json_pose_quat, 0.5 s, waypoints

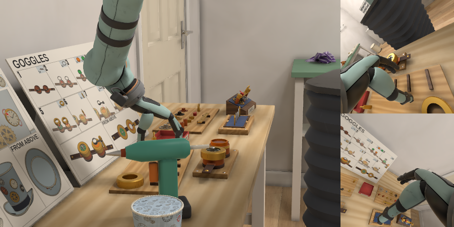R 405 2 406, 0 0 -100, 100 0 0, 81, tips 13 -10 103, 18 89 104, 3 90 105. L 397 285 74, -1 -1 -100, 56 83 -1, 63, tips 13 -2 105, 20 -77 105, 5 -77 105. Camera -214 1082 374, 57 -79 -22, -81 -58 -3
{"right": {"position": [0.405, 0.002, 0.406], "rotation": [0.000, 0.707, 0.707, 0.001], "gripper": 0.081, "thumb": [0.013, -0.010, 0.103], "index": [0.018, 0.089, 0.104], "middle": [0.003, 0.090, 0.105]}, "left": {"position": [0.397, 0.285, 0.074], "rotation": [0.003, -0.293, -0.956, 0.004], "gripper": 0.063, "thumb": [0.013, -0.002, 0.105], "index": [0.020, -0.077, 0.105], "middle": [0.005, -0.077, 0.105]}}

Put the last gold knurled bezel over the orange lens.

{"left": {"position": [0.426, 0.346, 0.043], "rotation": [0.001, -0.309, -0.951, 0.001], "thumb": [0.012, -0.002, 0.105], "index": [0.020, -0.078, 0.105], "middle": [0.005, -0.078, 0.105]}}
